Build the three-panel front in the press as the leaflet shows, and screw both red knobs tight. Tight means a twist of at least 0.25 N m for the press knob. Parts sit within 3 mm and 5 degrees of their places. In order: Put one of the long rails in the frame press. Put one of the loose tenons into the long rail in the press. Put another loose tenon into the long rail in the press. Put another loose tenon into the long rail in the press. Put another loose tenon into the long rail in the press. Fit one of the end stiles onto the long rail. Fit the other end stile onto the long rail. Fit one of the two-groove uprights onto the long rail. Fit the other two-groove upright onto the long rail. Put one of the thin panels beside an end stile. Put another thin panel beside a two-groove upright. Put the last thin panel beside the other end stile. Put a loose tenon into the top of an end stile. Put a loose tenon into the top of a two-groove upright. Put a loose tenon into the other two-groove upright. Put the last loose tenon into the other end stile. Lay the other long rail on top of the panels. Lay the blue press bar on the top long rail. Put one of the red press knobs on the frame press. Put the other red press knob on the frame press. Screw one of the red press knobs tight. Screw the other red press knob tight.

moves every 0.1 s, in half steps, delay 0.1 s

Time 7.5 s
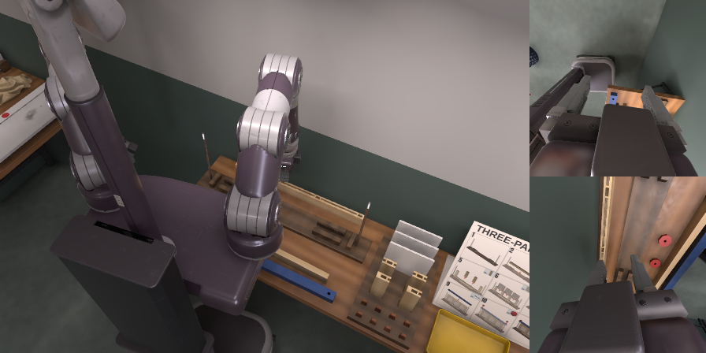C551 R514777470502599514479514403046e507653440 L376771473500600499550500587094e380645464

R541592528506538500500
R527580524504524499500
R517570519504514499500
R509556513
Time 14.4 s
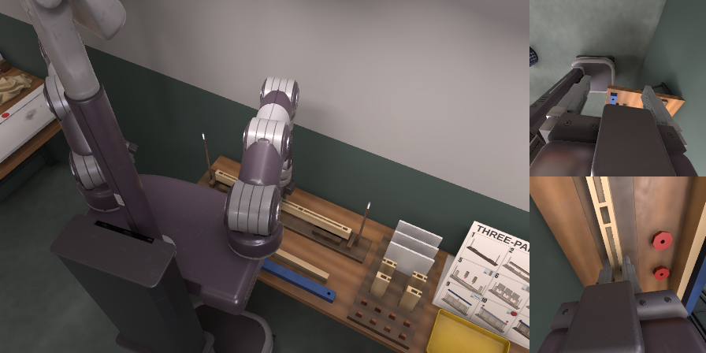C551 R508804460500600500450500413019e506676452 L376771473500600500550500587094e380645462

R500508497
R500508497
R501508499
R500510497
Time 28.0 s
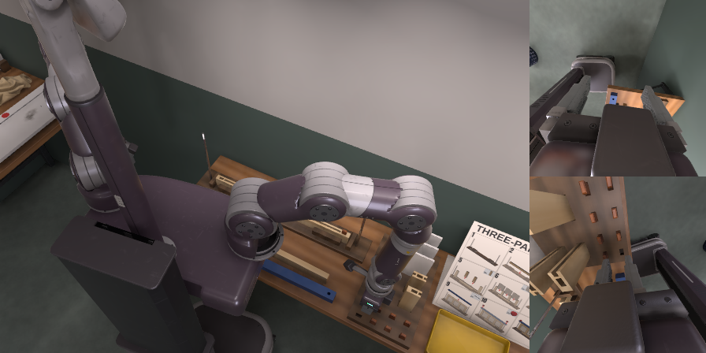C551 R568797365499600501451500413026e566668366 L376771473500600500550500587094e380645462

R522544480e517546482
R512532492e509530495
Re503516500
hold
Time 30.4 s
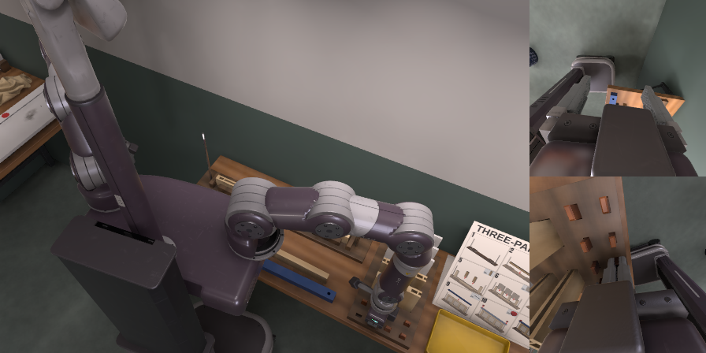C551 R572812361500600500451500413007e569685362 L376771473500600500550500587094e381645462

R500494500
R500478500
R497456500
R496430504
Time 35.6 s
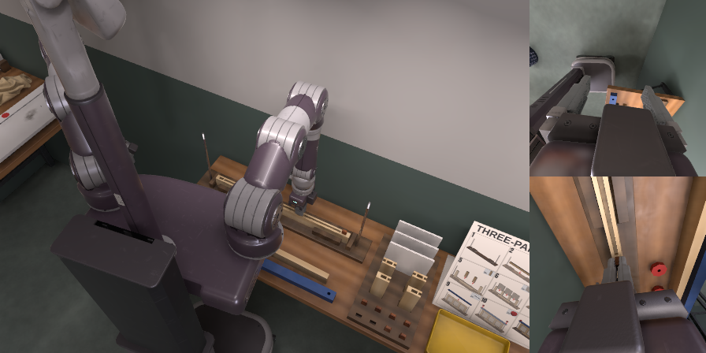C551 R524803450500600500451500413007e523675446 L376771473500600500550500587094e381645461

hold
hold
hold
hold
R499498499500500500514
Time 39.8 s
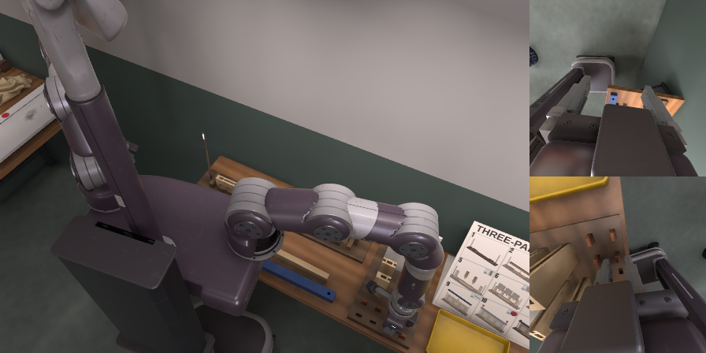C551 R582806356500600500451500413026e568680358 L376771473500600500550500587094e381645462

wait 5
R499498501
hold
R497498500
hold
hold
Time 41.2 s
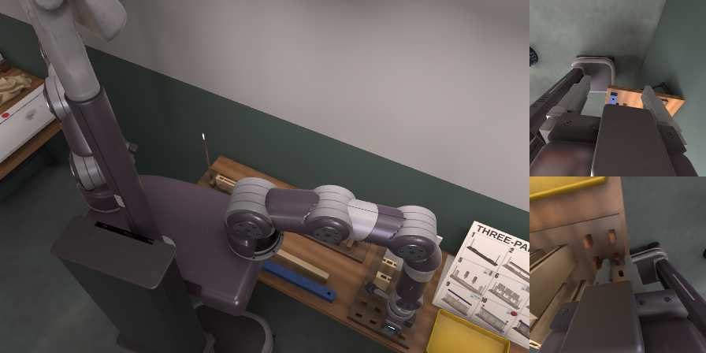C551 R582810356500600500451500413026e569682358 L376771473500600500550500587094e381645462

R497514500
R497502500500502500474
hold
hold
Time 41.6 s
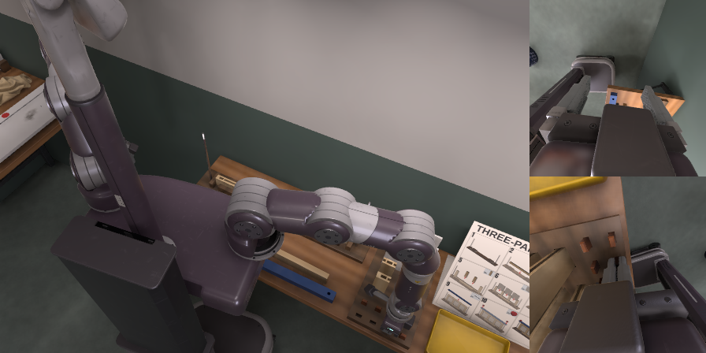C551 R582812356500600500450500413007e569686358 L376771473500600500550500587094e381645462

hold
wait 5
R500486500
R499464499
R496438501
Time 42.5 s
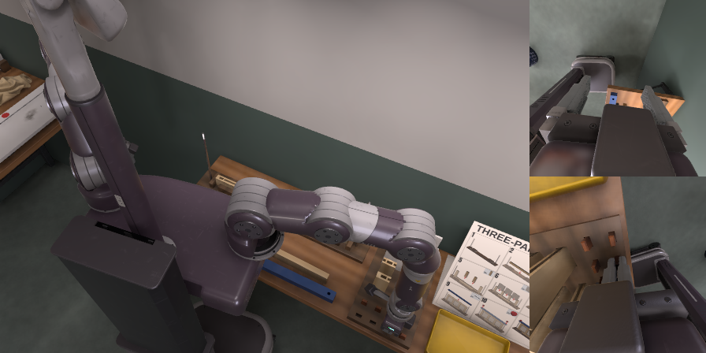C551 R582810356500600500450500413007e569685358 L376771473500600500550500587094e381645462

R494414505
R483416523
R468434548501500501500
R462462553
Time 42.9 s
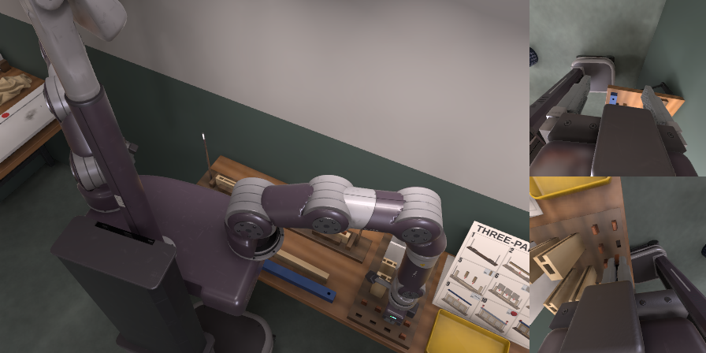C551 R580795359500600500450500413007e567669360 L376771473500600500550500587094e381645462

R468482542
R476496533
R480500529
R480500529
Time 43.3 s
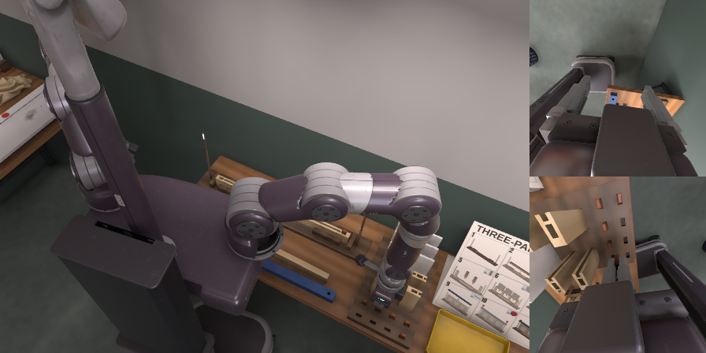C551 R573791368500600500450499413007e567664368 L376771473500600500550500587094e381645462

R480498529
R479498530
R469498544
R451500574
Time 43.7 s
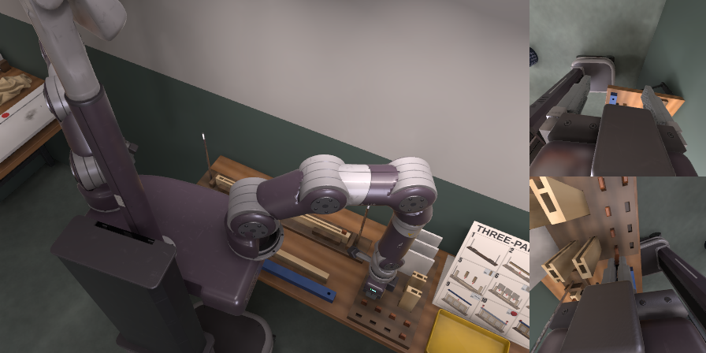C551 R569791375500600500450500413007e565663373 L376771473500600500550500587094e381645462

R431500600
R422500610
R420500612
R419500607
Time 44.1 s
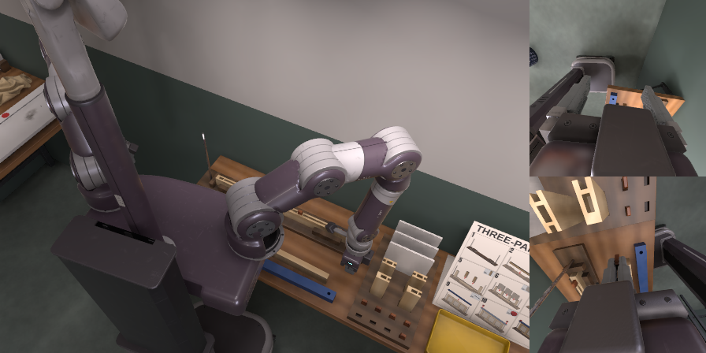C551 R555791395500600499450499413007e562664394 L376771473500600500550500587094e381645462

R416498604
R411498601
R408498598
R405498598
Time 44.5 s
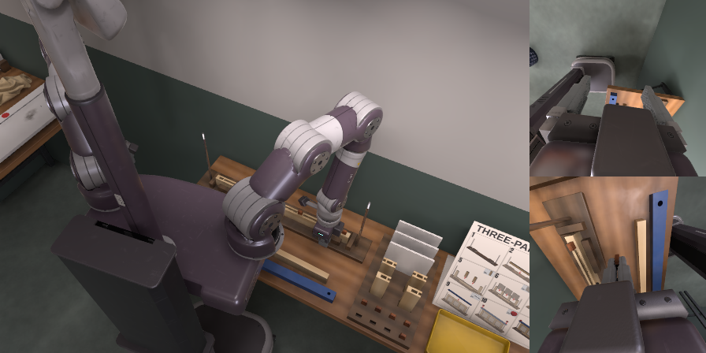C551 R537791417501600499450499413007e548664421 L376771473500600500550500587094e381645462

R404498597
R404498594
R404498594
R403498592503498503500
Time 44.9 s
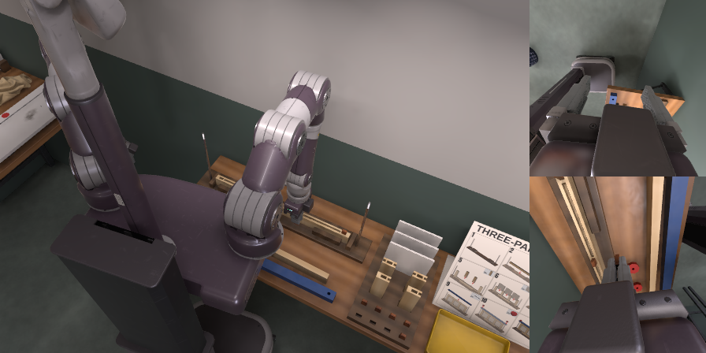C551 R518791437501600499450500413007e523664441 L376771473500600500550500587094e381645462

R406498593
R412498590
R422504584
R442514571
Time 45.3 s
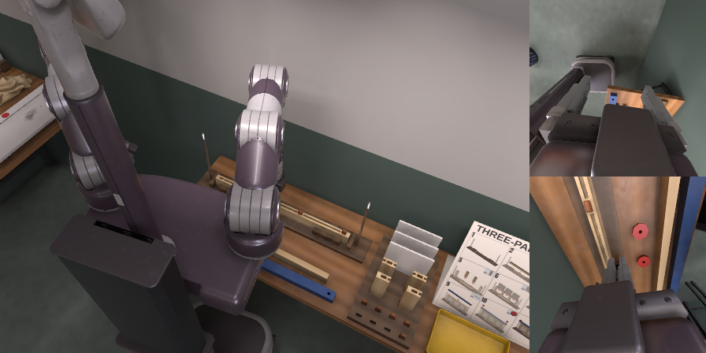C551 R498791457500600500451500413007e500663449 L376771473500600500550500587094e381645462

R460520560
R473522548
R483518532
R494508514
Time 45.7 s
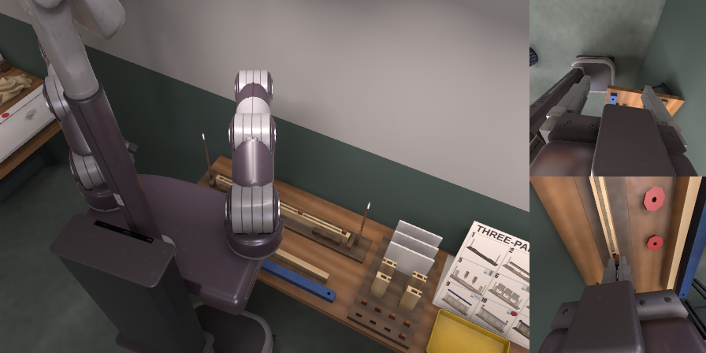C551 R490796468500600500451500413007e491669452 L376771473500600500550500587094e381645462

R500502503
hold
hold
hold
hold
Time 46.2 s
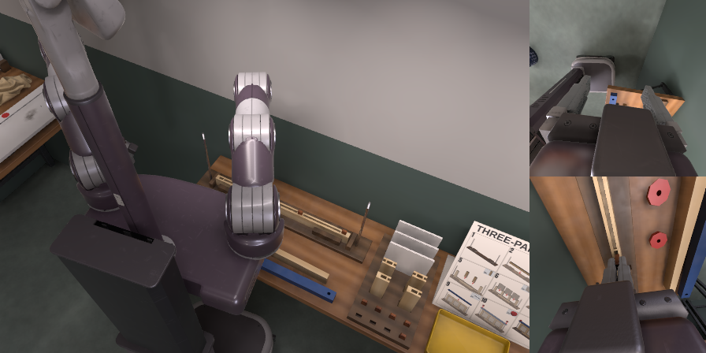C551 R489797470500600500451500413007e490671452 L376771473500600500550500587094e381645461

R503498497
R504498496
hold
hold
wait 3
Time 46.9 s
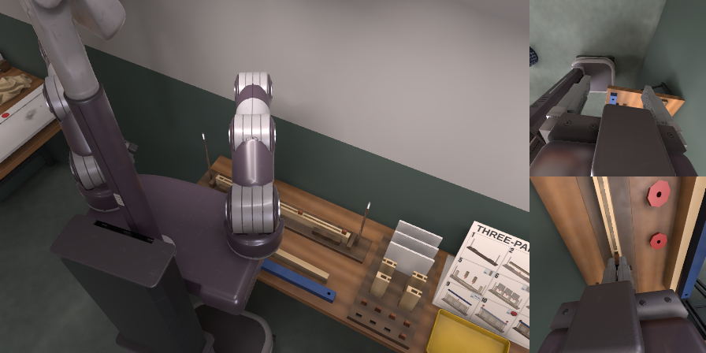C551 R490797469500600500451500413007e490671452 L376771473500600500550500587094e381645462

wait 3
R501500499
R500504500
R501508501
R501510501
R501510501
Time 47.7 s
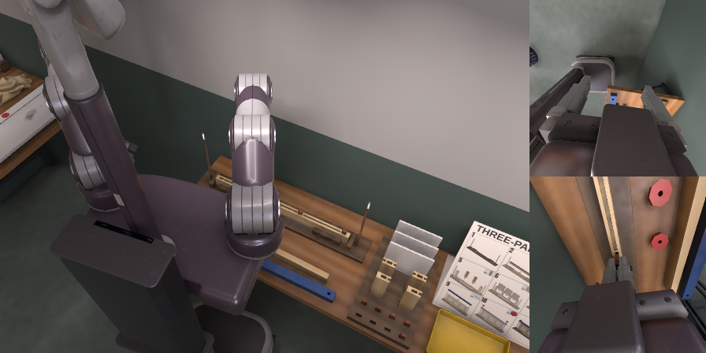C551 R490798470500600500451500413007e490672452 L376771473500600500550500587094e381645462

R501510499
R500510497
R500510497
R501510499
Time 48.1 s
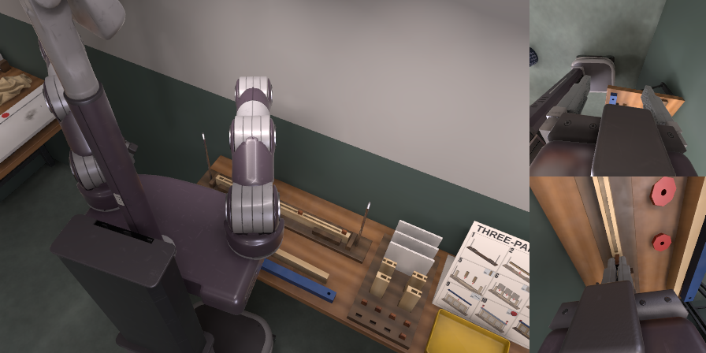C551 R490801470500600500451500413007e490675452 L376771473500600500550500587094e381645462

R501510499
R500510497
R500510497
R501510499
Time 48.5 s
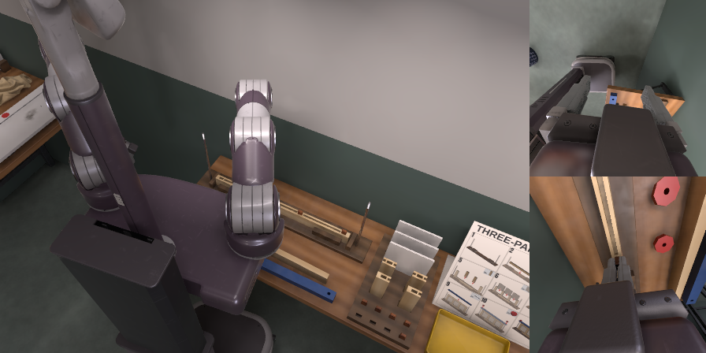C551 R490803470500600500451500413007e490677453 L376771473500600500550500587094e381645462

R501506499
R500502497
hold
hold
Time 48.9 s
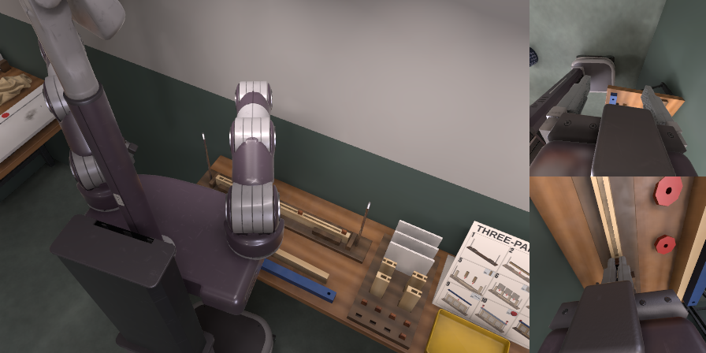C551 R490805470500600500451500413007e490679453 L376771473500600500550500587094e381645462

R501498499
hold
hold
hold
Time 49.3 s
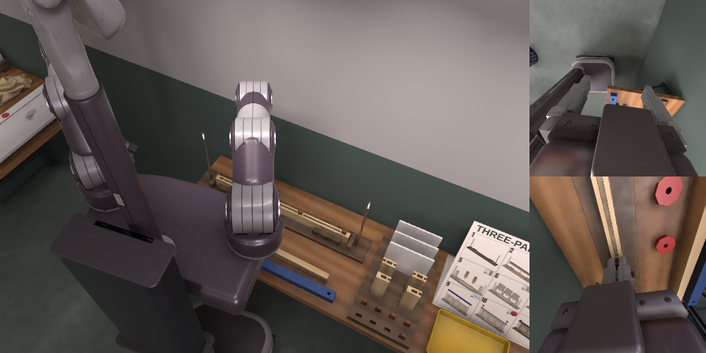C551 R490805470500600500451500413007e490679453 L376771473500600500550500587094e381645462

R500498497500500500515
R500498497500500500514
hold
hold
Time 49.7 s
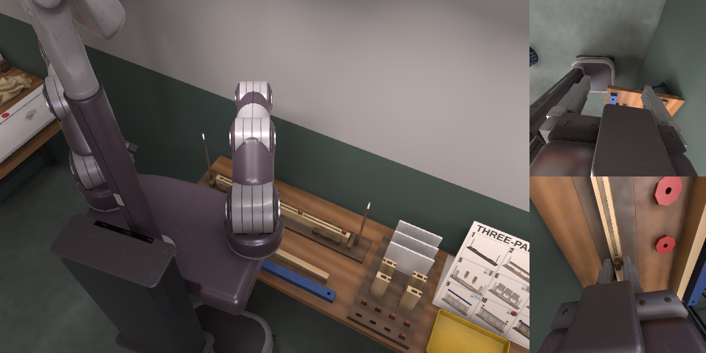C551 R490804470500600500451500413021e490678453 L376771473500600500550500587094e381645462

R501492499
R502474496
R506460489
R518454473
R531458454
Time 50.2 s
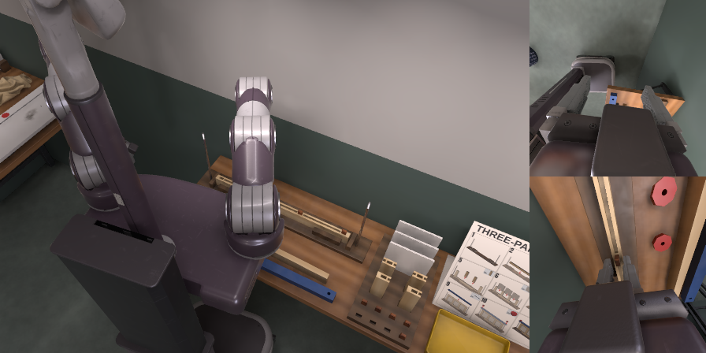C551 R490800469500600500451500413021e490674452 L376771473500600500550500587094e381645462

R542466439
R551472431501500501505
R564478421
R579488411499500501500
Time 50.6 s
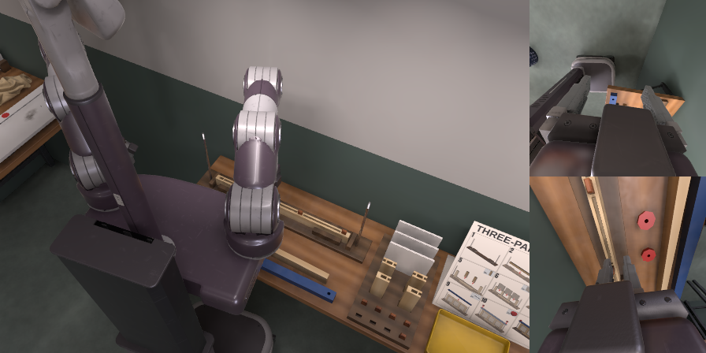C551 R498792458500600501451501413026e498665449 L376771473500600500550500587094e381645462

R589494404
R593498406
R593500406
R593502403
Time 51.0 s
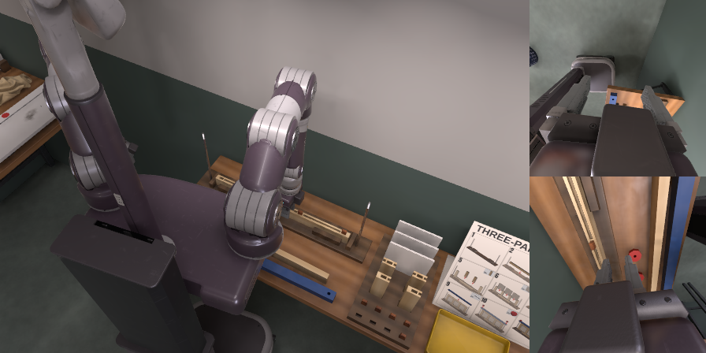C551 R515790440499600501451500413026e518662442 L376771473500600500550500587094e381645462

R592500404
R590500403
R584502396
R575502392
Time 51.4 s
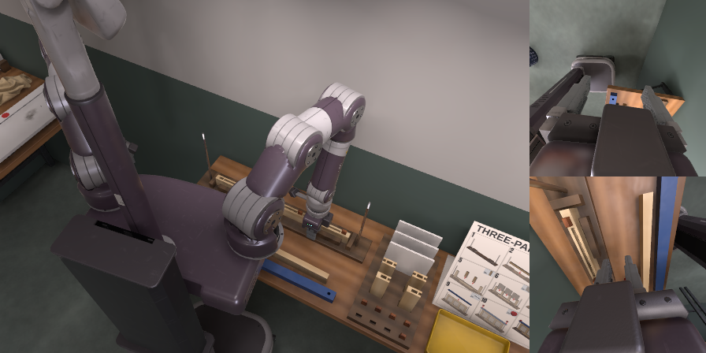C551 R534790420498600502451501413026e542663425 L376771473500600500550500587094e381645462

R567500386
R560498381497500497500
R553500380
R549500378
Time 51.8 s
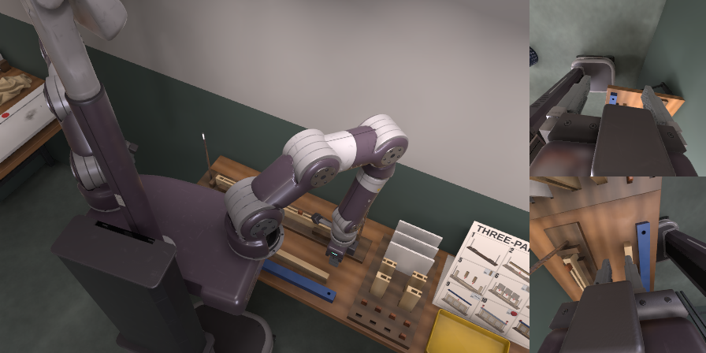C551 R549790397499600502451501413026e559663399 L376771473500600500550500587094e381645462

R555502381
R563504384
R578510398
R592514414
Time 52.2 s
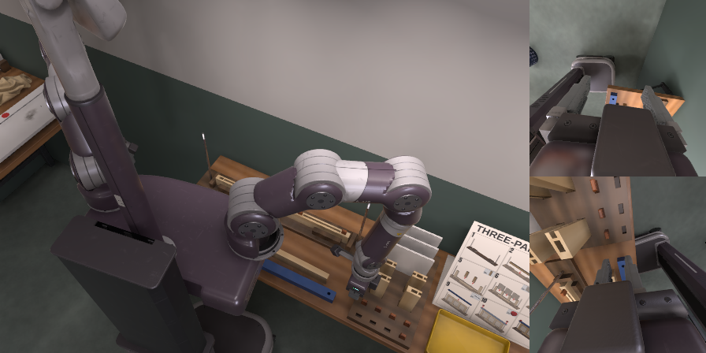C551 R560791372499600502451501413026e563663371 L376771473500600500550500587094e381645462

R602520428
R605524438
R589532450
R560544462
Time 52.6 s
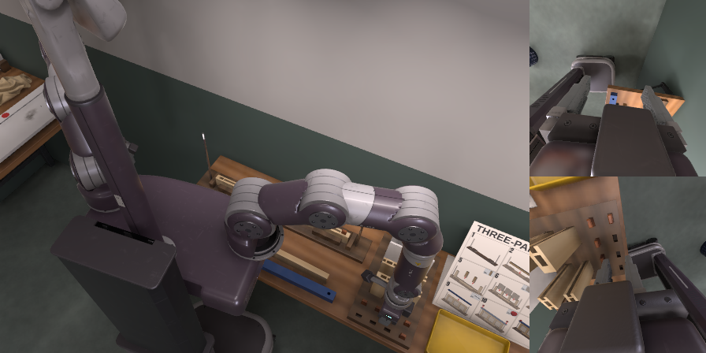C551 R580796357499600501450500413026e566670359 L376771473500600500550500587094e381645462

R538546477
R522542488
R509528495
hold
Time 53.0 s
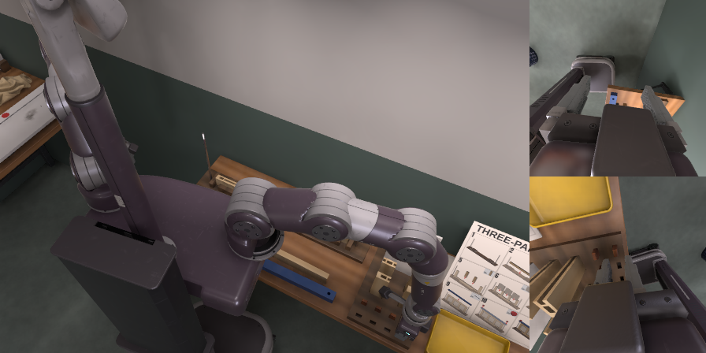C551 R589805351499600501451500413026e567681356 L376771473500600500550500587094e381645462

hold
hold
hold
hold
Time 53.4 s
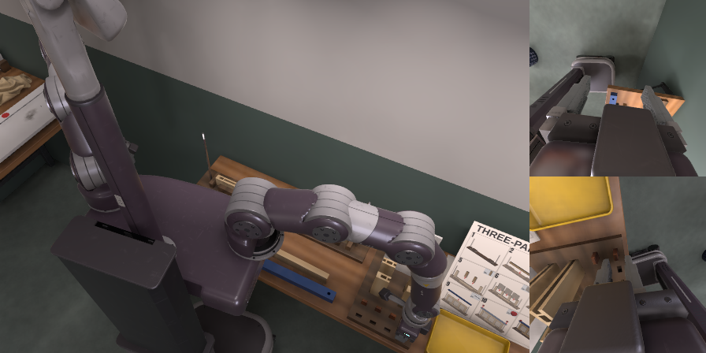C551 R590807351499600501451500413026e567683356 L376771473500600500550500587094e381645462

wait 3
R499498501
R497498503
hold
hold
R500510500499500499500
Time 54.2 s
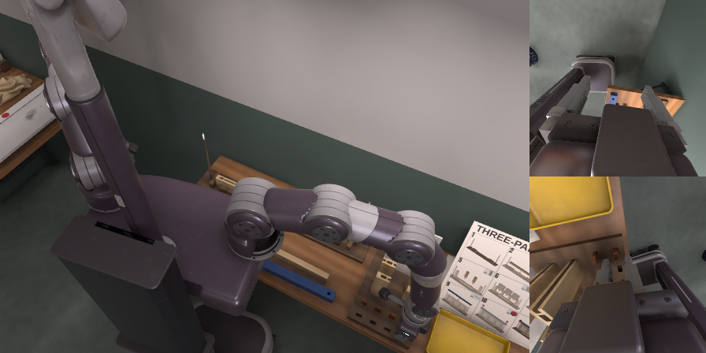C551 R590807351499600501451500413026e567683356 L376771473500600500550500587094e381645462

R501522501
R500526503499500499500
R501522501
R500512500
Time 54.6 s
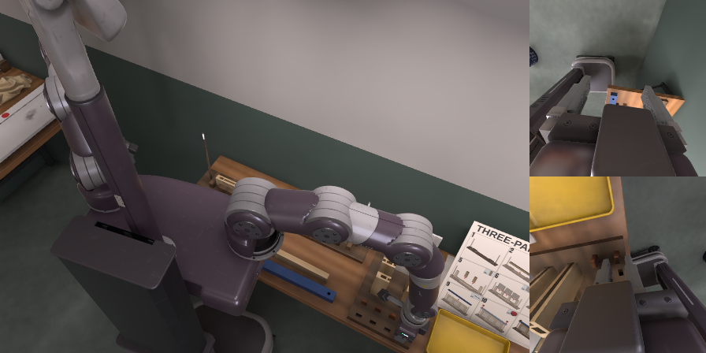C551 R590811352500600500450500413026e567687357 L376771473500600500550500587094e381645462

R499502499500500500474
R497498500
hold
hold
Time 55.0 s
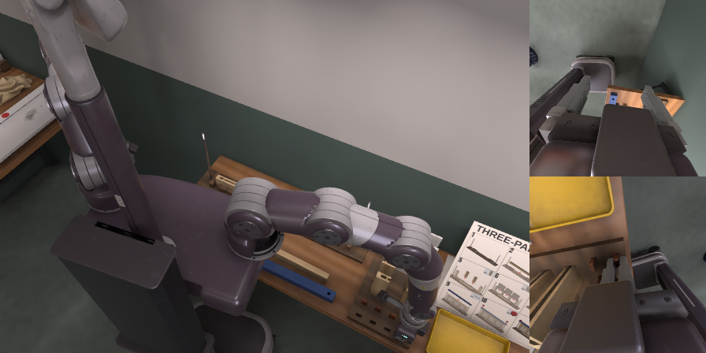C551 R590813352500600500450500413007e567689357 L376771473500600500550500587094e381645462

R500494500
R500478500
R497458500
R494432503500498500500
